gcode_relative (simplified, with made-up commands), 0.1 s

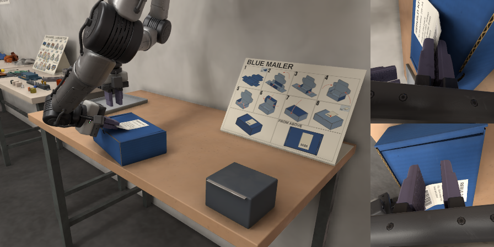R 258 -94 138, 0 0 -100, -88 -48 0, 24. L 254 23 95, -80 -43 -43, 37 20 -90, 2. Base. Camera 139 912 409, -12 -93 -34, -99 13 0

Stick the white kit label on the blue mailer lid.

T2 G91 G1 X0.0 Y0.0 Z0.0 A0.0 B0.0 C0.0 S13.3
